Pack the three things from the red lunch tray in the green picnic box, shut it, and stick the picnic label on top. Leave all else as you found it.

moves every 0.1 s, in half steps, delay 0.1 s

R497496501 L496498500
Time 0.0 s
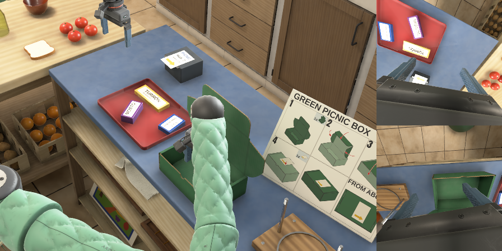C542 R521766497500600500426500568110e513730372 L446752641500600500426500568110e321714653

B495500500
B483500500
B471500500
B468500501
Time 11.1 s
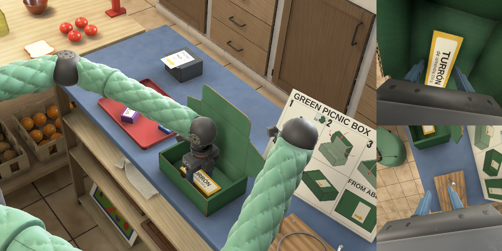C542 R567753469491599512579500561040e503728359 L520811526500600500580500561069e408744587

hold
L496454500
L494412499e510462492
L490390501e506446497
L482400508
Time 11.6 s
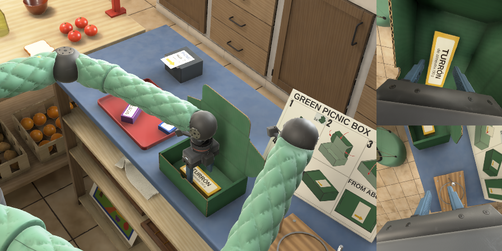C542 R567753469491599512579500561040e503727359 L520803527500600500579500561069e408739588

L462422538500498500500
L441442570500496500500
L423472592500494500500e439494573
L416486599500494500500e430496577
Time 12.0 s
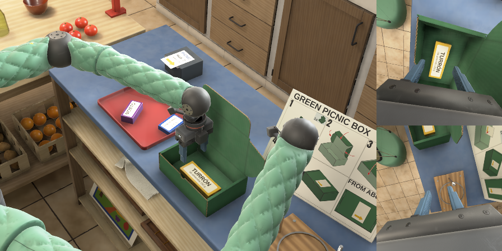C542 R567753469491599512579500561040e503727359 L513786534500600500579499562069e401731597

L414494600499496502500e428504571
L415496598499496502500e423510568
L419498603499494502500e420508565
L428502606500494500515e423510557
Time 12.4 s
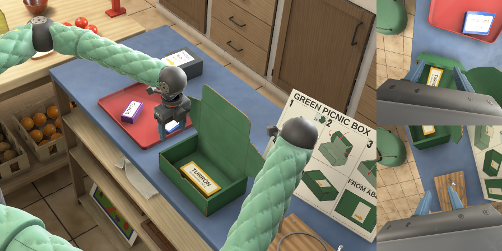C542 R567753469491599512579500561040e503728359 L496784555501600500576500564069e383729615

L456506615500490500500e442514540
L486512619499488502538e464516523
L520520621499484502500e496514502
L542522603502484501500
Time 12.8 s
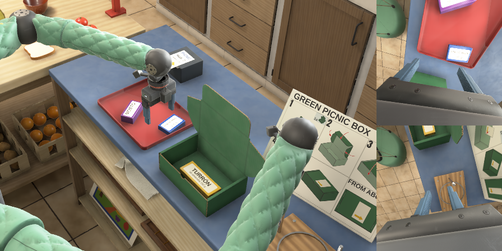C542 R566753469491599512579500561040e503727359 L486786579500600500572500570106e368731626

L534512564503488499500
L513502521
hold
hold
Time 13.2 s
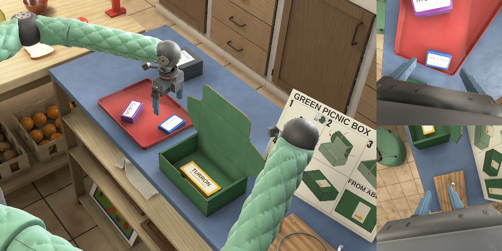C542 R567753469490599512579500561040e503728359 L493790594500600500566500575107e369732625

hold
hold
hold
L501500498
